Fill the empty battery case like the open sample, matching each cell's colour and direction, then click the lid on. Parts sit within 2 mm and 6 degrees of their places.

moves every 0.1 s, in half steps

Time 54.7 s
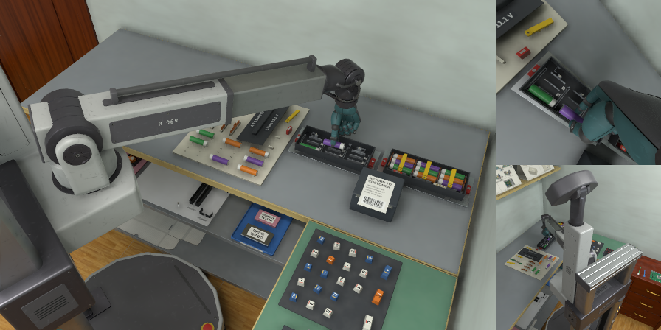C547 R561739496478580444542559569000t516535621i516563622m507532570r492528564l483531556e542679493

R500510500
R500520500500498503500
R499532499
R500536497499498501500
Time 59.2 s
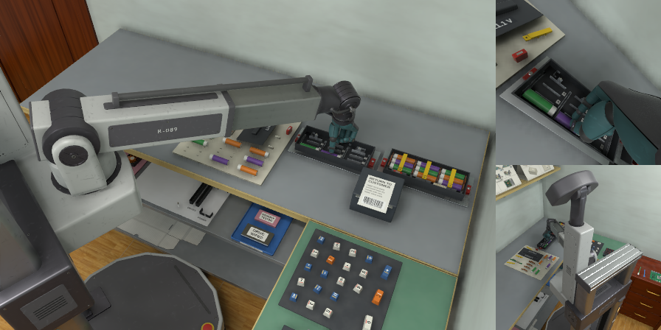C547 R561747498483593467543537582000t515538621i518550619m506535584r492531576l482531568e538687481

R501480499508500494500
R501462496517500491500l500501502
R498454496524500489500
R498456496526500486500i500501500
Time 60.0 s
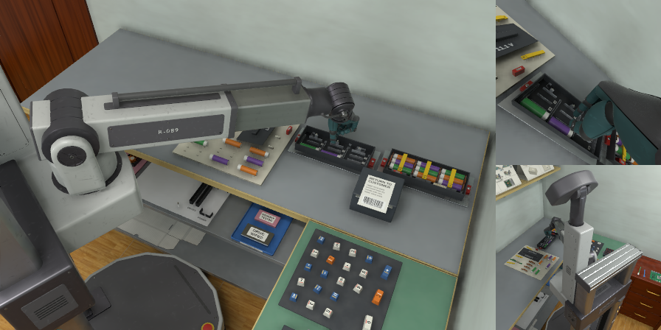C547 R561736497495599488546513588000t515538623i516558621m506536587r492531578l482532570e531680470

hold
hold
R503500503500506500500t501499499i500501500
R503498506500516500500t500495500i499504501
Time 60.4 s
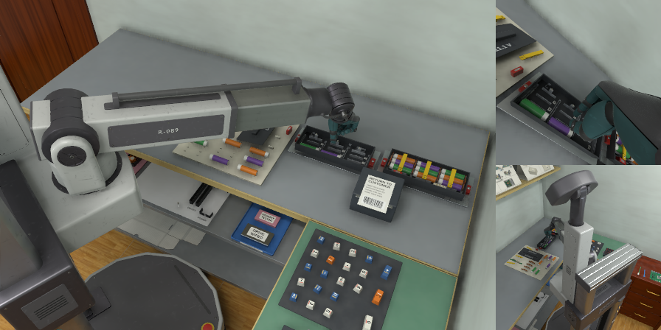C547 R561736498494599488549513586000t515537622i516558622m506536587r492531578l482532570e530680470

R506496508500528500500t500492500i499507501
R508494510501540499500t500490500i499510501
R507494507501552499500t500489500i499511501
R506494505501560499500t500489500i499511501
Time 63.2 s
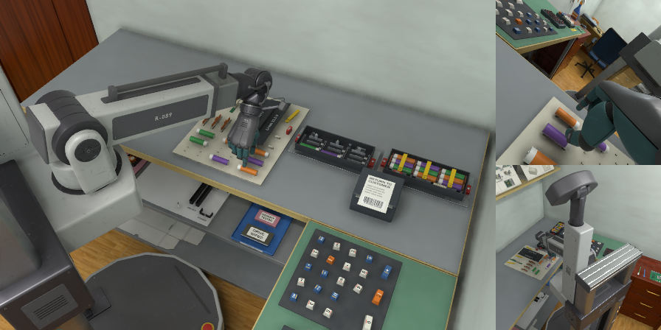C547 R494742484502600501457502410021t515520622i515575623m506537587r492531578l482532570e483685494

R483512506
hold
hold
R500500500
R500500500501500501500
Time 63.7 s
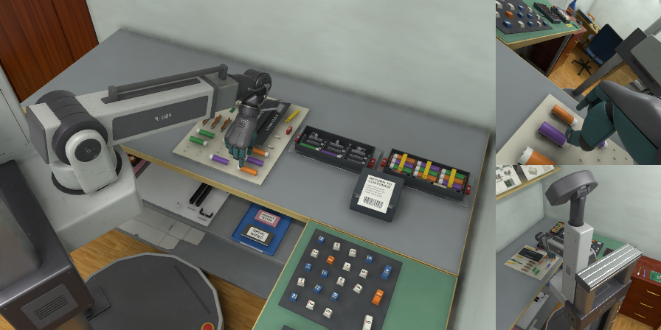C547 R493743484501600501454502411021t515520622i515575623m506537587r492531578l482532570e483686495

hold
Rt500503500i500492500
R504508496499500501500t500507500i500488499
R508518488
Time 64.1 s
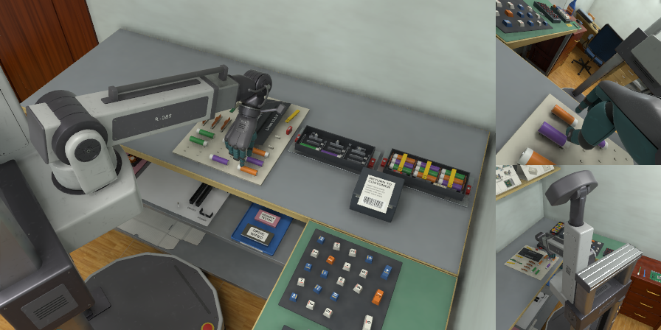C547 R493744484501600501454501411012t515524622i515566623m506536587r492531578l482532570e483687495

R508526485499500501500t500505499i501494499
R508530485497500500500t500505500
R507528490t500504500
R504524496t500504500i499502500
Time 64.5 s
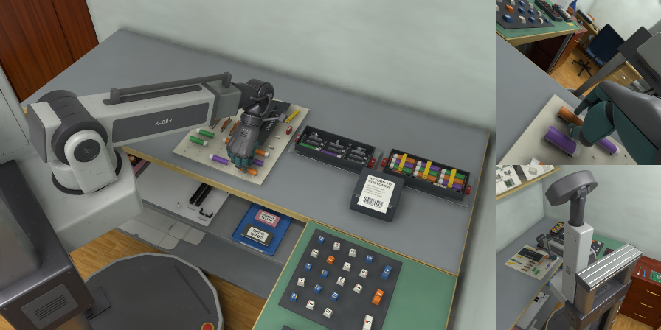C547 R494750481500600500454500411005t515529622i516562622m506536587r492531578l482532570e484692493

Rt500505500i499503501
R503504500t500505500
Rt500505500i500506501
Rt500502499i500501500
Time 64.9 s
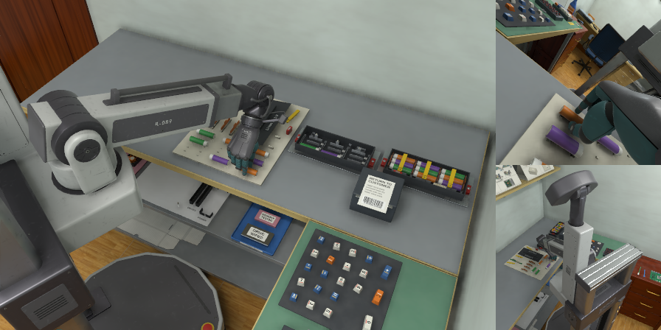C547 R494751481501600500454500411004t515533622i515568623m506536587r492531578l482532570e485693493

Rt501506497i501494499m501499498r500500498l501500499
Rt501511496i501488498m501498496r500499496l501499496
Rt502513495i502488497m501498496r500499496l502499496
Rm500498496r500499496l502499496
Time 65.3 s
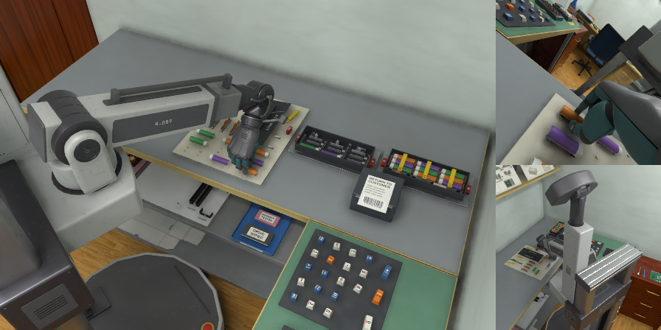C547 R494751481501600500454500411000t515535621i516563622m507534583r492530575l483531566e485693493

Rm500498496r500499496l502499496
Rm500498496r500499496l501499496
Ri501490498m500499496r500499496l501499496
Rm500499496r500499496l501500497
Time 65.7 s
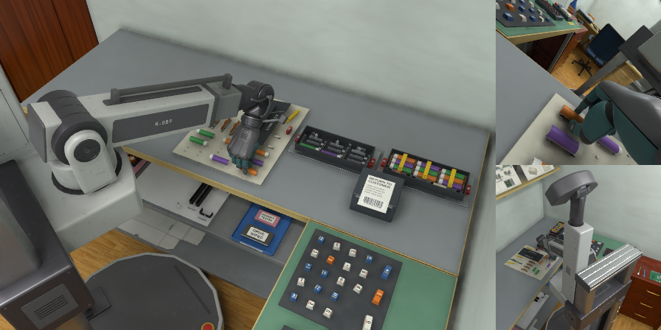C547 R494751481501600500454500411000t515535621i516563622m507533578r492529570l484530561e485693493

Rt501511496m500499496r500499496l500500497
R501498499m500499496r500499496
R501492499m500499496r500499496l500500498
R503478500
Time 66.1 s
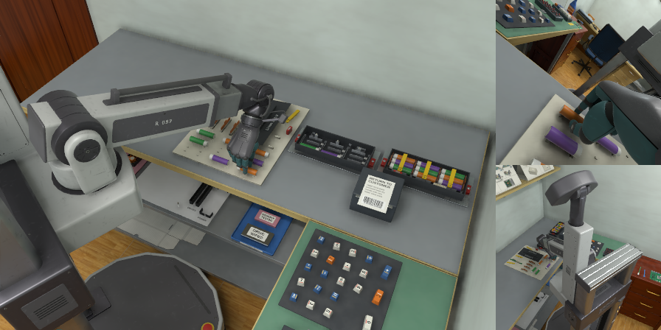C547 R494749481501600500454500411000t515536621i516563622m507531573r492528566l483530558e484693493

R507464501501498501500m500500497r500500497l500501499
R533454503503484500500
R561452504507468498500
R587456512510452498500m500501498r499501498
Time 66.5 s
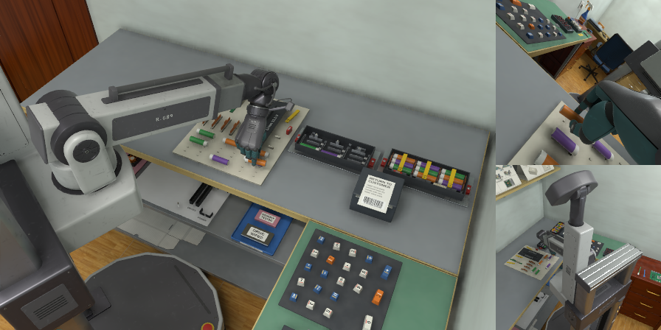C547 R503740482501600504469504405000t515536621i516563622m507532571r492528565l483531557e487685493

R600464518513444498500
R604476525514438499500
R603486529514436499500
R598494535513436501500
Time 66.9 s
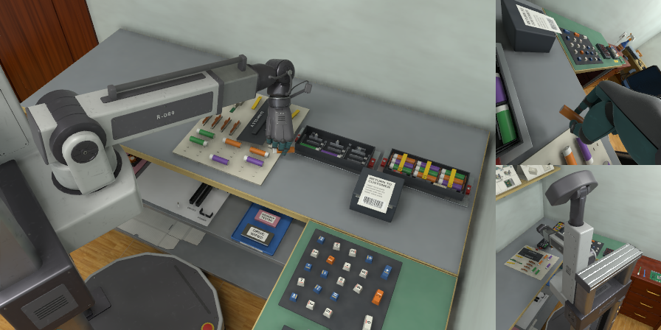C547 R524735488496599512513513402000t515536621i516563622m507532570r492529564l483531557e497678494

R591498537514438502500
R584502539513436504500
R577502540513436504500
R570500539513436506500
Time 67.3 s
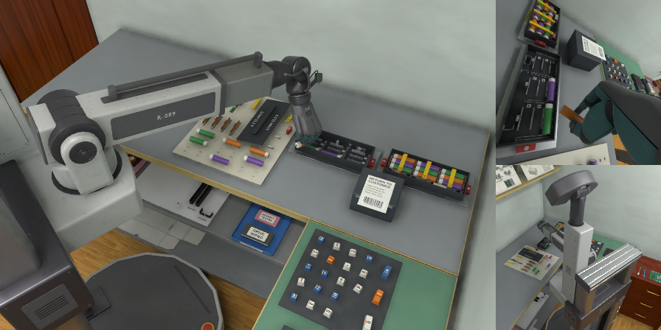C547 R540735496485597517554522419000t515536621i516563622m507532570r492529564l483531557e507677495

R564500537512436508500
R555502534510436509500
R550502532509436511500
R544502526508438512500
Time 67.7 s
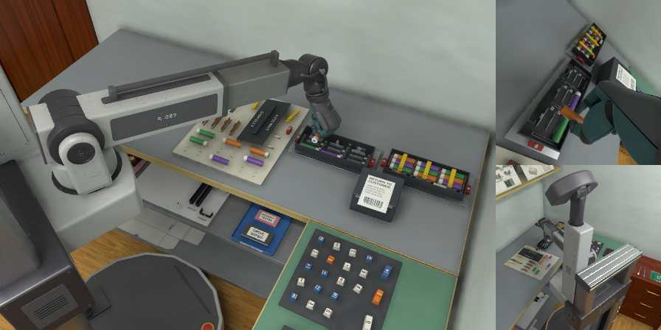C547 R549735502472595513579530447000t515536621i516563622m507532570r492529564l483531557e518676495

R541502524506436511500
R536502517506436511500
R532500510503438511500
R531500501502438513500
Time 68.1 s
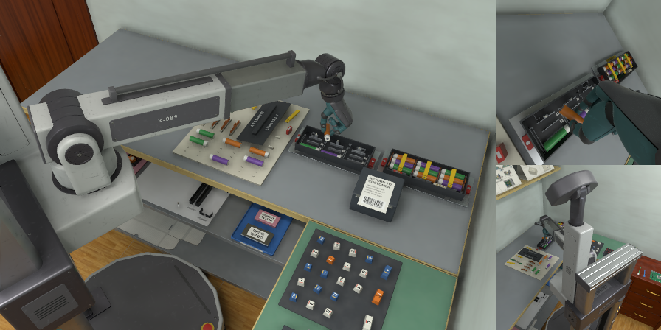C547 R557735505460591497591540493000t515536621i516563622m507532570r492529564l483531557e528675493

R531500496499438513500
R529500489496436513500
R530502482495436512500
R531504474495438512500
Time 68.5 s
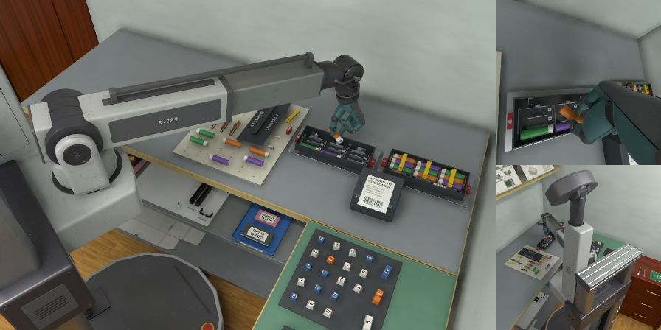C547 R564735501458587475581548532000t515536621i516563622m507532570r492529564l483531557e540675491

R535506470493438510500
R538512464492438509500
R541518461492440509500
R538524464490446508500
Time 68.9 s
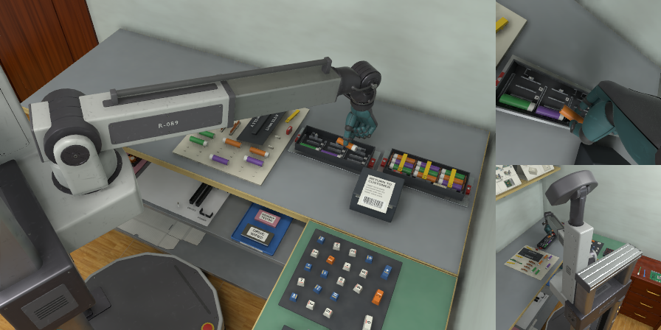C547 R571737494466583455560555558000t515536621i516563622m507532570r492529564l483531557e551678488

R535524467493456505500
R527520473494468503500
R518516484496478502500
R510510492
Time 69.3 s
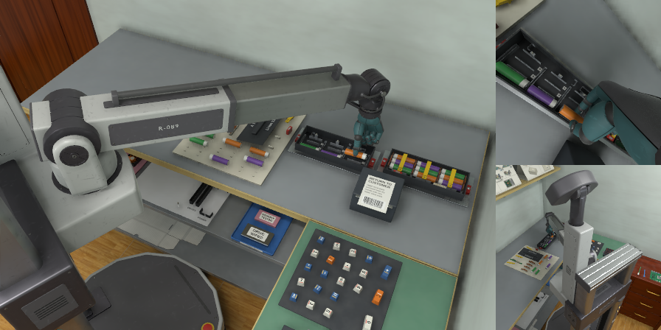C547 R577742488477580444542560568000t515536621i516563622m507532570r492529564l483531557e557682487

hold
hold
hold
R499512501499500499500
R497524500497500497500
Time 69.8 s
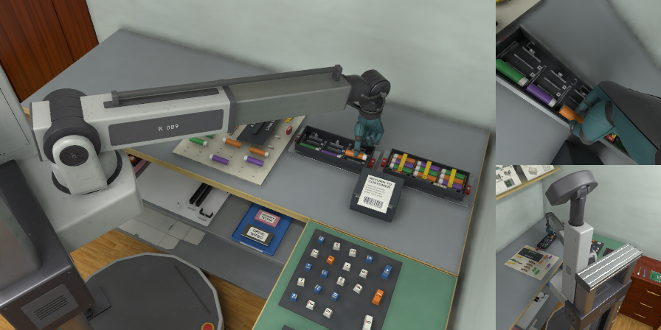C547 R577743488478580444542560568000t515536621i516563622m507532570r492529564l483531557e557683487

R497528500
R499524501
R497514503
R497504503
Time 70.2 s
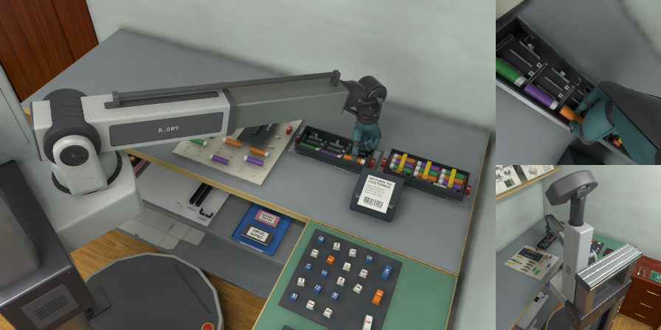C547 R577748488478579443542560568000t515536621i516563622m507532570r492529564l483531557e556687487

R496500502
R496500502499500501500
R499502501502500507500
R501502501506500511500t502510497i501488497
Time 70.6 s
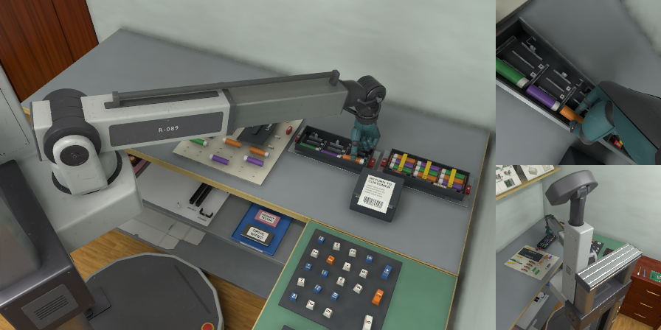C547 R576748488477579443541561568000t514536621i516564622m507532570r492529564l483531557e556687487

R501502499506500511500
hold
hold
Rt502508497i501492498r500500499
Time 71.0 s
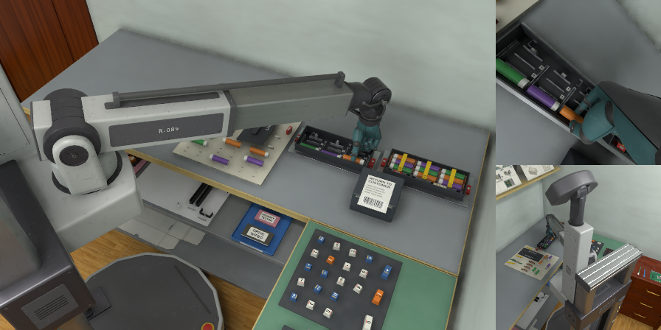C547 R576748488473579445538561569000t515536621i516563622m507532570r492529564l483531557e559688486

Rt501503499i501497499
Rt500499500i500501500r499500500
R499496501r499500500
R501490501t500498500r500500499
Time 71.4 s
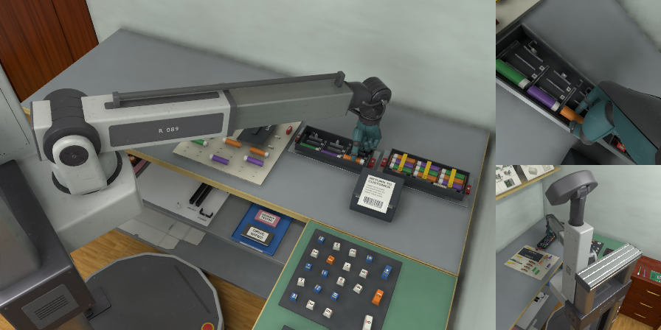C547 R576747488473579445538561569000t514535621i516565622m507533570r491529565l483531557e559688486

R508480500506500497500r500500499
R518470495515498492500t500497500i500501500m500500503r500500503l500500502
R526470489525498488500t501495500i500502500m500499507l500500508
R532474489532500486500t501496501m500502508r500502508l500500506
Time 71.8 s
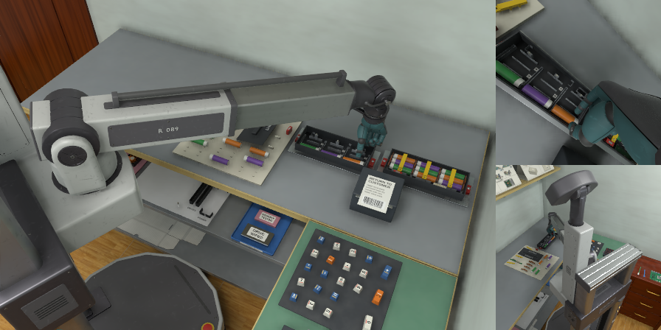C547 R580742487479587456541549577003t515531621i516566622m507532574r492529568l482531561e559683481

R528482490528500487500m500501506l500501508
R521488492519498491500m499503510r500500505
Rt500499500r500500504l500502504
R504498498504500498500m499503506r500501503l500501502
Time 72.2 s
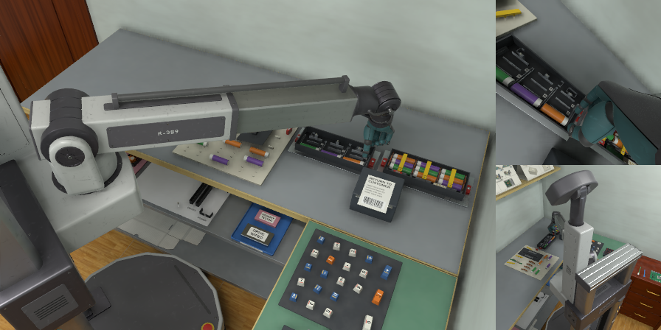C547 R584740486484593466543537582007t515529622i516567622m506535585r492530576l482532567e560681472

Rl500501502
Rm500501501r499501502l500500503
hold
Rm500500501
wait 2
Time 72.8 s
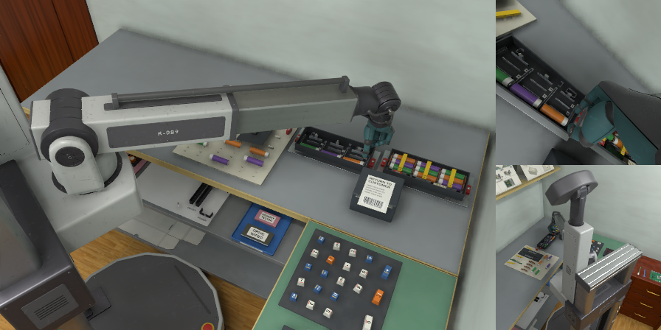C547 R584740486484593467543537582008t515529622i516567622m506536587r491531578l482532570e559681472

R492508506i499503501
R481516512t500504500i499502500
R471524517499502501500t500505500i500497500
R468528517i501493499
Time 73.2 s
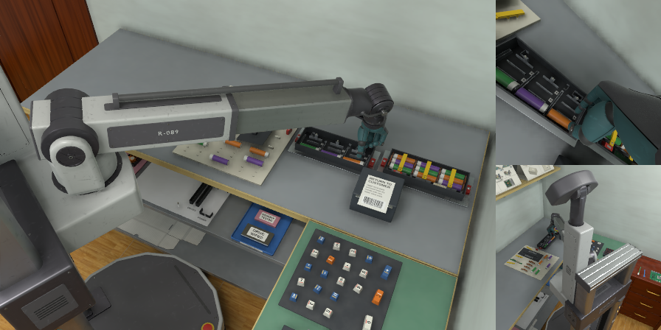C547 R581743489484593466543537582005t515531622i515568623m506536587r491531578l482532570e556683474

R476528511t500504500i501491499
R489526503501500501500t500504500i501493499
R497522500
R500520497t500499500i500501500
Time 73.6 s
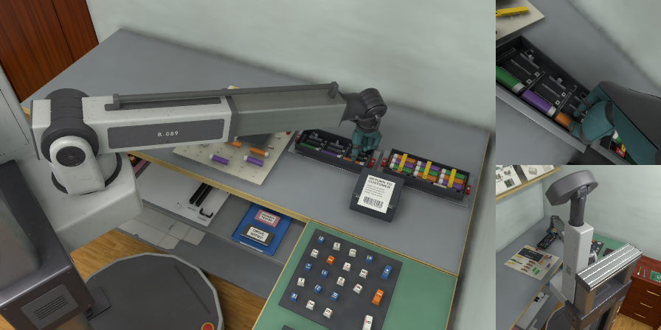C547 R577748490483593467543537582000t515533623i516559622m506536587r491531578l482532570e554687475

Rt500502499i500499500
Rt501509497i501493498m500499499r500500498l501500500
R501500499t502512497i502490498m500499497r500499497l501500498
R501488499501500499500t502513496i501491497m501498496r501499496l501499497
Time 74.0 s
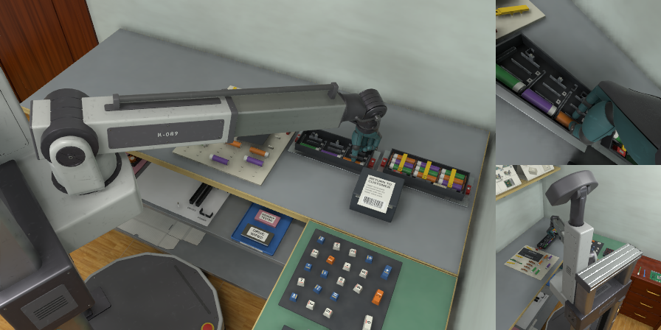C547 R577748489483593466543538582000t515535622i518551620m506536585r491531577l482532569e554688475

R501474499508500497500i500497499m501499496r501499496l501499497
R501460499515500492500t500501501i499508502m500501502r500501502l500501502
R500454497522500488500i499507502l500501502
R498456496526500486500l500501502
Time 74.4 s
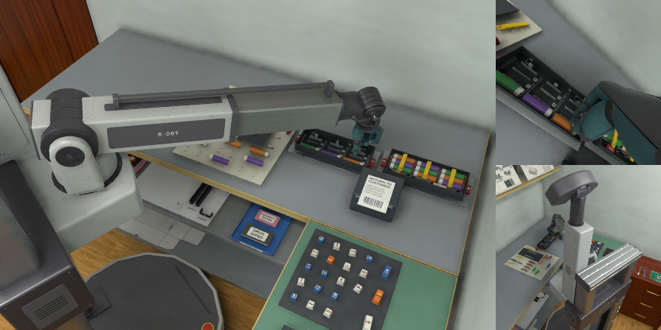C547 R577740489489597478545524586000t515538622i517557621m506536585r491531578l482532569e550682470

R498466496524500489500l500500502
R498478496515500492500m500500501
R500490500
hold
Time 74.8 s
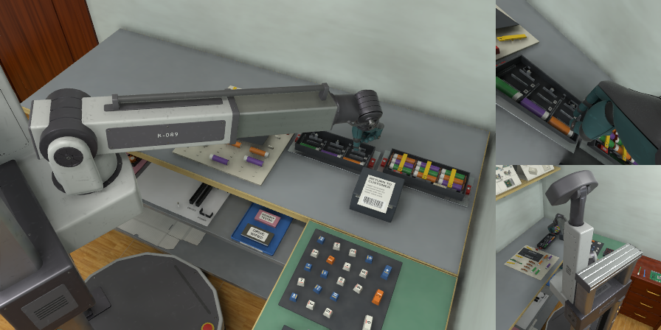C547 R577736489494599487546514587000t515538622i517558621m506536586r491531579l482532570e546680464

hold
hold
R500500506501508499500t500498500i500502500
R501498514503516500500t500495500i499505501
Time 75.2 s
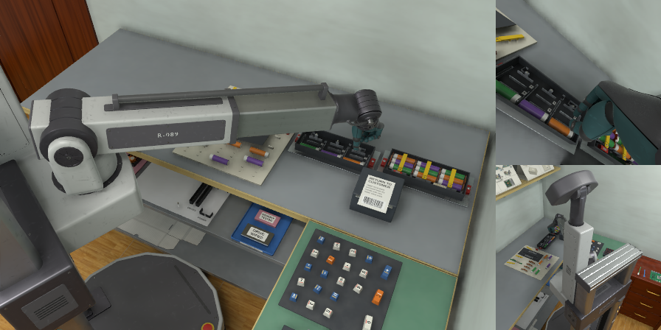C547 R577736490494599488550513586000t515537622i517559622m506536587r491531579l482532570e546680464

R498496526501528501500t500492500i499508501
R497494533499540501500t500490500i499510501
R495494536500552500500t500489500i499510501
R490496537500560500500t500489500i499510500
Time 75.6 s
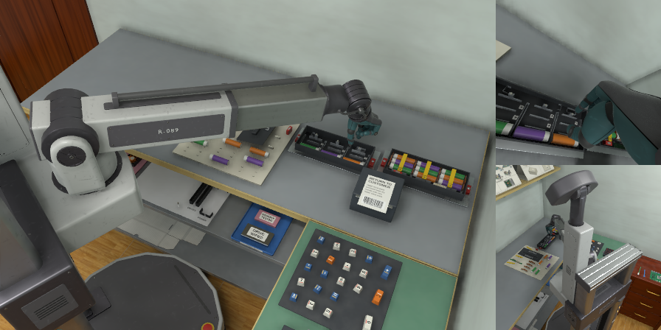C547 R576735497490599491574513566013t515525622i515571623m506536587r491532579l482532570e541679471

R485498535500566500500i500507500
R479500532499568499500
R471500525499568499500
R467500519500568500500
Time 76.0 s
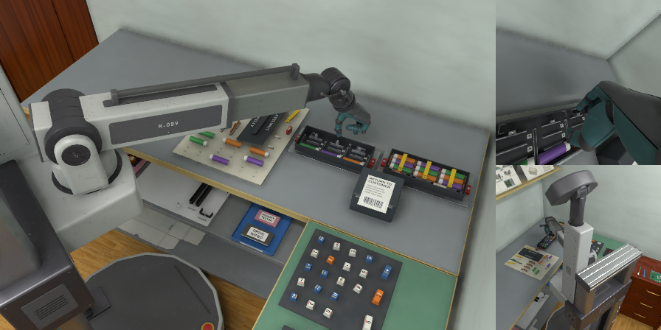C547 R571735503487599497596513524022t515519622i515576623m506536587r491532579l482532570e530679483

R460500515500568500500
R454500512499568499500
R446500505499566499500
R441500503500568500500
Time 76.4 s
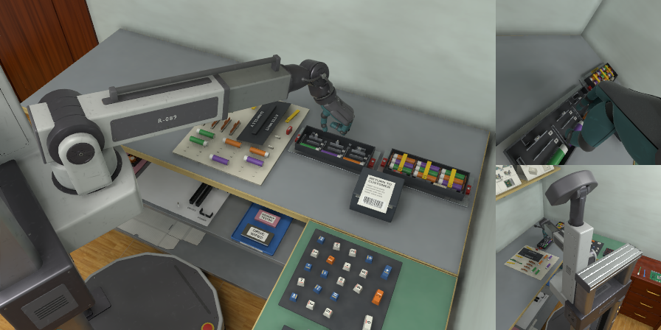C547 R562735505488599503598512482022t515519622i515576623m506536587r491532579l482532570e519679493

R431500502500568500500
R425500502499568501500
R418500501499568501500
R411500500499568501500
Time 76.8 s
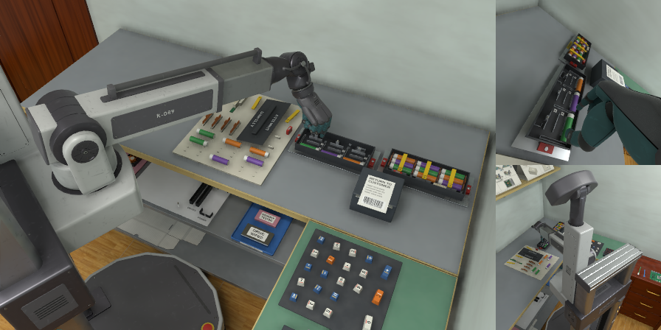C547 R546734506492599509578512438022t515519622i515576623m506536587r491532579l482532570e507678502

R402500500499568501500
R400500503499566501500
R394502506497566503500
R390502508499568504500
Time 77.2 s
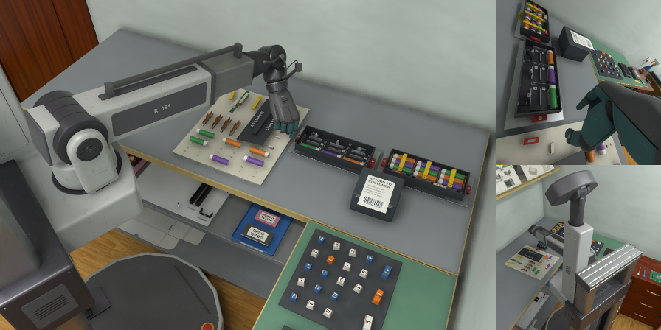C547 R523734507499599512534511407022t515519622i515576623m506536587r491532579l482532570e494678509

R384502511499568504500
R382504514499568504500
R381512518499566504500
R382520522499564504500
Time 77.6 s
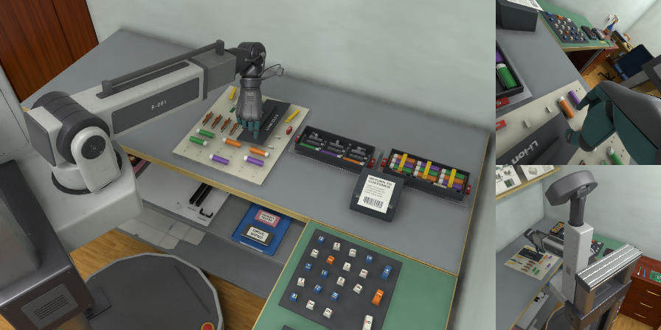C547 R498736510505599511486512402022t515519622i515576623m506536587r491532579l482532570e481679514

R396528522499558504500
R415530519500548506500
R440528516500534506500
R462520512502522504500
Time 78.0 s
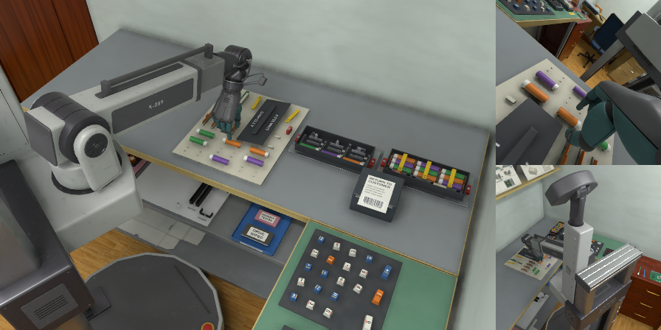C547 R483741513507599509458511410022t515519622i515576623m506536587r491532579l482532570e472684517

R480512507
hold
R500502500500500503500
R503500500
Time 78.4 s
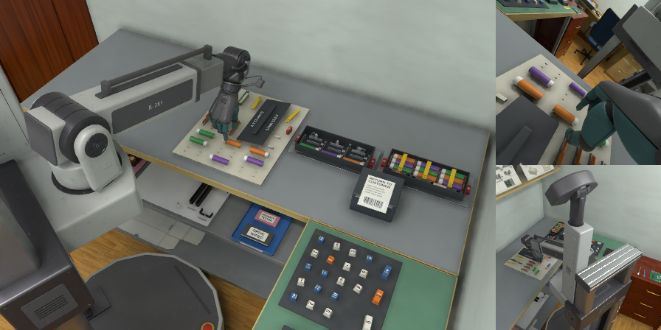C547 R480743514506599509454511412022t515519622i515576623m506536587r491532579l482532570e471685517

R503502500t500503500i500499500
R505508494t500506500i500496500
R506518487501500501500t500506500
R508526485t500505500i500495500
